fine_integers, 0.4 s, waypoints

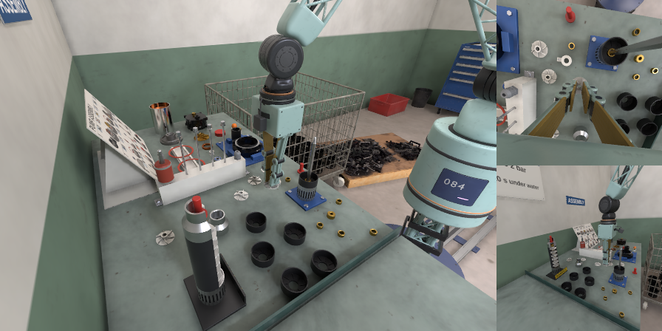R 619 -478 83, 0 -1 -100, 33 94 0, 16. Base. Camera 1116 -163 508, -64 -53 -55, -63 78 -1
61943,-47843,8293,5241,30916,-83,1558,0,0,0

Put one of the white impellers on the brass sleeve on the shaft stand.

59438,-44608,22889,4517,31065,-27,900,-13,11,-1
